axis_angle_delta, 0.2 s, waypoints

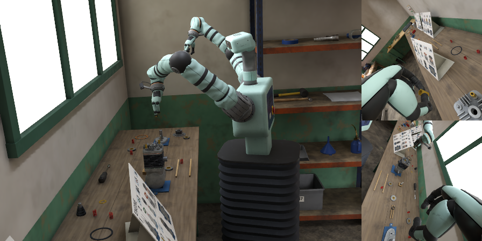R 440 -438 551, 8 -3 -100, 34 94 0, 12, tips 14 22 91, 14 57 92, 6 36 63. L 406 234 373, 0 0 -100, 35 -94 0, 1, tips 15 -28 90, 16 -47 92, 6 -37 54. Base. Camera -304 1953 886, 31 -91 -28, -95 -31 -7

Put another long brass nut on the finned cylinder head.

right position: 0.0 0.0 0.0; gripper: 1.2; thumb: 0.0 -0.1 0.0; middle: 0.0 0.0 -0.1
left position: 0.0 0.0 0.0; rotation: 0.71 0.70 0.05 0.1; gripper: 0.0; thumb: 0.0 -0.3 -0.1; index: 0.1 0.4 -0.2; middle: 0.0 0.0 0.0
base: 0.0 0.0 0.0
